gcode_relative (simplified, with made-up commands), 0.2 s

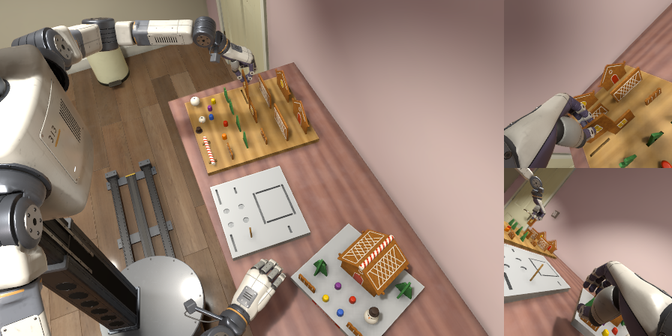R 489 -227 112, 46 49 -74, 52 53 67, 30, tips 15 24 124, 21 69 126, 4 69 125, -12 70 122, -27 72 109. L 544 459 157, 0 0 -100, -100 0 0, 1, tips 16 -40 124, 22 -57 125, 5 -56 124, -10 -40 66, -22 -39 59. Base. Camera 463 -589 1070, 4 59 -81, 98 -16 -7

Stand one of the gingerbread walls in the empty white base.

T1 G91 G1 X0.0 Y0.0 Z0.0 A0.0 B0.0 C0.0 S30.2
T2 G91 G1 X2.2 Y-43.2 Z0.6 A0.0 B0.0 C-8.0 S0.0
